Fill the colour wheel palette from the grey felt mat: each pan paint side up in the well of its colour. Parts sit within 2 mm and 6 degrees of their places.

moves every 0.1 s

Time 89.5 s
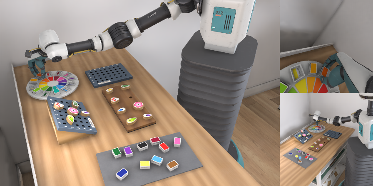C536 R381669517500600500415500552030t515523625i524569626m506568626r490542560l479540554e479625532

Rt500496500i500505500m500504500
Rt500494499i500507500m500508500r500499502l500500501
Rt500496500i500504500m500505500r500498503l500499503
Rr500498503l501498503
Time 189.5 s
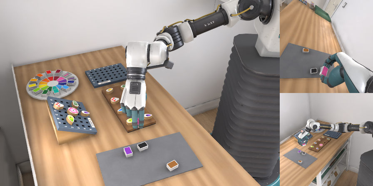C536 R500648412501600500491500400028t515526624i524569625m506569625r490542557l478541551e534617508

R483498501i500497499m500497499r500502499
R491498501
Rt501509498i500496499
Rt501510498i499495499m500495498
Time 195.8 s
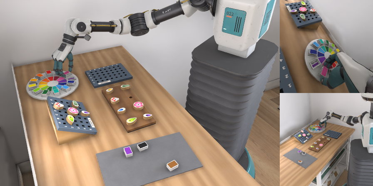C536 R412669523500600500444500417038t514521624i524574625m506574625r490543556l478541551e500625568

Rr500498506l501498505
R502492500i500501500r500499504l501499504
R502482500r500497504
R505471495500498501500r500499505l501499503
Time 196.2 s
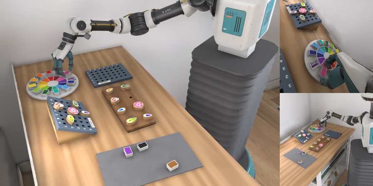C536 R412666523500600500444500417040t514519624i524574625m506575625r490541561l479540555e499624569

R511465486500493500500
R518467474500489500500l500499503
R525475463500488500500
R530485456500489500500r500500501
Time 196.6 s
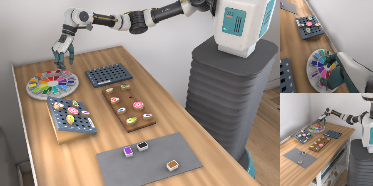C536 R418654513499600500456500410040t514519624i524575625m506575625r490540565l479539559e498623567

R531489453500490500500l500501501
R531491453500490500500
R531492454500490500500
R531493453500491500500
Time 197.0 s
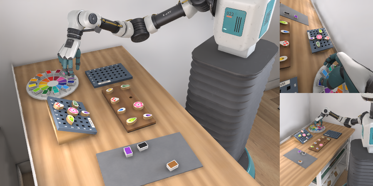C536 R429651496499600500468500405040t514519624i524575625m506575625r490540566l478539559e500630557

R531495453500492499500
R531496453500492499500
R531496453499491500500
R531497453499491500500
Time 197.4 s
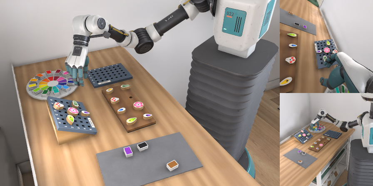C536 R444649474500600500481500402040t514519624i524575625m506575625r490540566l478539560e504636540

R531498453500492500500
R531498453500492500500
R532499453500492500500
R531499454500492500500
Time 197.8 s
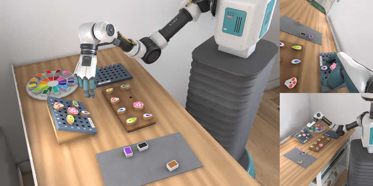C536 R457649454500600500493500400040t514519624i524575625m506575625r490540566l478539560e512639520

R531500453500491501500
R531501453500491501500
R531502454500492500500
R531503454500491500500
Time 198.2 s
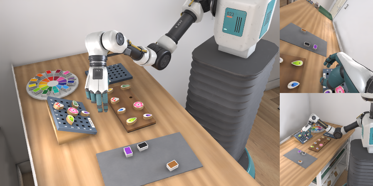C536 R470650434500600500506500400040t514519624i524575625m506575625r490540566l478539560e522636503

R531504454500491500500
R531505453499491500500
R530507454499490500500
R529510456500489501500
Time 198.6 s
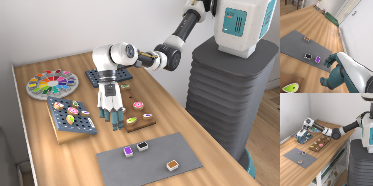C536 R483654415500600500520500402040t514519624i524575625m506575625r490540566l478539560e530629490

R527513460500489501500
R521518470499490500500
R513522483499492500500
R505522494499495500500
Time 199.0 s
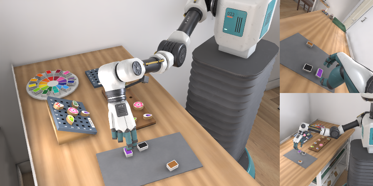C536 R492662402500600500534500406040t514519624i524575625m506575625r490540566l478539560e533621483

R502518499
R501510500
R501504500
hold
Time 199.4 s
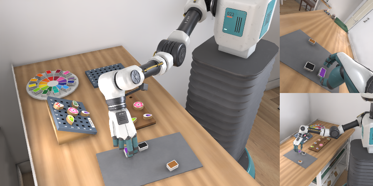C536 R492668401500600500536500407040t514519624i524575625m506575625r490540566l478539560e532621483

R501499501
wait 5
R502499501
hold
hold
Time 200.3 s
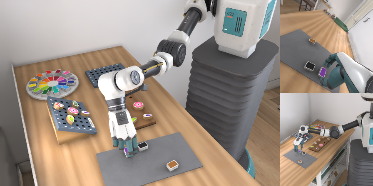C536 R492668401500600500536500407040t514519624i524575625m506575625r490540566l478539560e532621483

hold
R501502502
R501505502
R501507502
R502505501
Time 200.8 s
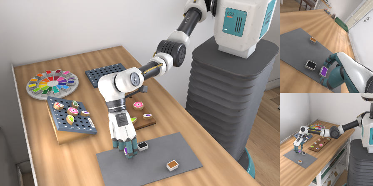C536 R492670402500600500536500407040t514519624i524575625m506575625r490540566l478539560e532621483

R502503501
hold
hold
hold
Rt501505500i500496500m500495500
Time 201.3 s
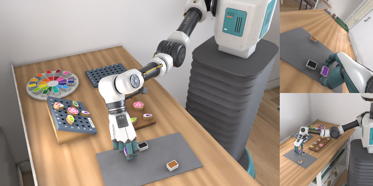C536 R492671402500600500536500407040t514519624i524575625m506575625r490540566l478539560e532622483

hold
Ri500496500m500495500
Rt500504500i500496500m500497500
Ri499499500
Rt500509498i499496499m500496498r500500498l501500498
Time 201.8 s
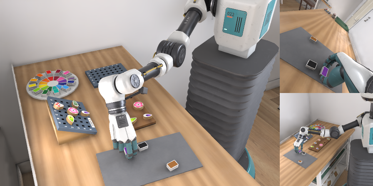C536 R492671402500600500536500407030t515524624i524570625m506569625r490540566l478539560e532622483

Rt501515496i499493498m500493497r500500497
Rl501500497
R502492501m500493498r500500497
R502482501r500500497l500500498
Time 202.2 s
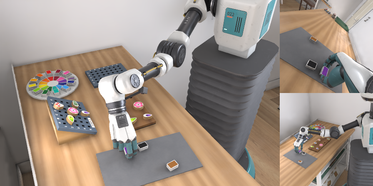C536 R492671402500600500536500407027t515526624i524569625m507568625r490540563l479539557e533622483

R500472503500503501500t501512497r500500497l500500498
R497466507500508500500i499494499r500500497l500500498
R492467517500513500500
R484473529501516500500t501511497r500501497l500501498
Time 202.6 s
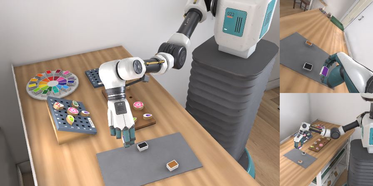C536 R490658405500600499525499403027t515526624i524569625m507568625r490540560l479540554e534626485

R478481539501517500500l500501498
R474484544500517500500i500495499m499494499l500501498
R473487546500517500500t501511498r500501498l500501498
R473489546500516500500
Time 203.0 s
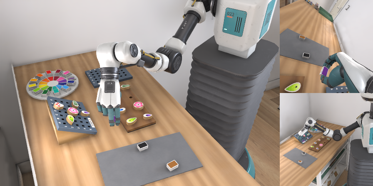C536 R479652423499600500500500400028t515526624i524569625m506568625r490541557l478541552e530636495

R474492545501514500500t501510498r499501499l500501499
R474493546501514500500i499496499m500495498r499502499
R473494546500514500500t500508498m500496498
R473495547500514500500i500497499
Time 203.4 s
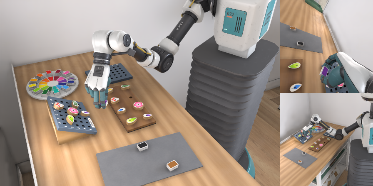C536 R467649442499600500479500402028t515526624i523569625m506568625r490543556l478542551e522641509

R473496547500514500500t500507499m500496499
R473496546500513500500t500508498
R473497546501513500500t501510498i499496500
R473498547501514500500
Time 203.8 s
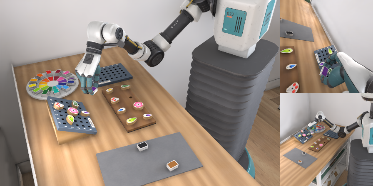C536 R454649462500600500460500408028t515526624i524569625m506568625r490543556l478542551e514643526

R473499547500514500500i499495499m500494498
R473499547500514500500t500509498m500495498
R473500546500514500500t500508498i500496499
R473501546500514501500t500507499m500496499
